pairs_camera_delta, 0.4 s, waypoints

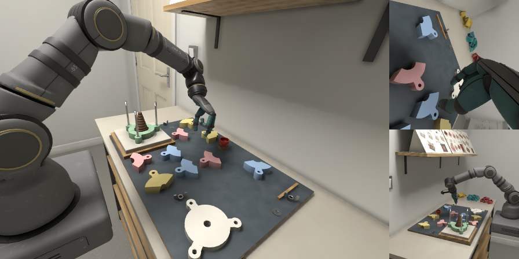R 22 3 586, -28 94 20, 71 34 -61, 21, tips 13 16 104, 13 63 106, 5 37 62. Base. Camera 409, 5 -89 -45

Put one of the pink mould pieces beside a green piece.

position x=+21 y=+86 z=+31 rotation rx=-1.1 ry=+8.7 rz=+4.9 grip=-1 thumb thumb_x=+0 thumb_y=+0 thumb_z=+0 middle middle_x=+0 middle_y=+0 middle_z=+0 | base forward=+0 left=+0 turn_left=+0.0
